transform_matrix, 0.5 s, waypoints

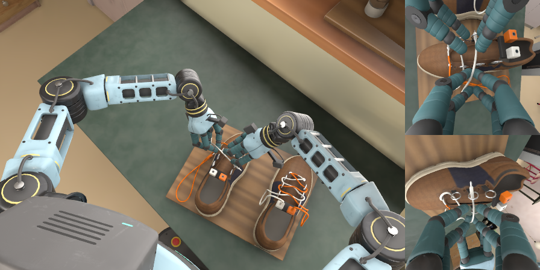R 432 -12 147, -33 55 -77, -89 8 44, 11, tips 19 -13 131, 19 14 131, -19 13 131, -19 -13 131. L 431 60 120, -28 -42 -86, -96 12 26, 0, tips 18 5 132, 19 -6 133, -19 -4 132, -19 8 132. Base. Camera 149 -127 1025, 31 23 -92, 48 -88 -6
right matrix: -0.307 -0.892 -0.332 0.432 -0.830 0.080 0.551 -0.012 -0.465 0.445 -0.765 0.147; gripper: 0.011; thumb: 0.019 -0.013 0.131; index: 0.019 0.014 0.131; middle: -0.019 0.013 0.131; ring: -0.019 -0.013 0.131
left matrix: 0.007 -0.959 -0.283 0.431 -0.898 0.118 -0.425 0.060 0.441 0.257 -0.860 0.120; gripper: 0.000; thumb: 0.018 0.005 0.132; index: 0.019 -0.006 0.133; middle: -0.019 -0.004 0.132; ring: -0.019 0.008 0.132
base: 0.000 0.000 0.000

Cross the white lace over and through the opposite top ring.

right matrix: -0.200 -0.926 -0.319 0.417 -0.925 0.071 0.373 -0.068 -0.323 0.370 -0.871 0.134; gripper: 0.014; thumb: 0.019 -0.015 0.131; index: 0.019 0.016 0.131; middle: -0.019 0.015 0.131; ring: -0.019 -0.015 0.131
left matrix: 0.007 -0.959 -0.283 0.431 -0.898 0.118 -0.424 0.060 0.441 0.257 -0.860 0.120; thumb: 0.018 -0.001 0.130; index: 0.019 0.004 0.130; middle: -0.019 0.004 0.129; ring: -0.019 -0.001 0.129
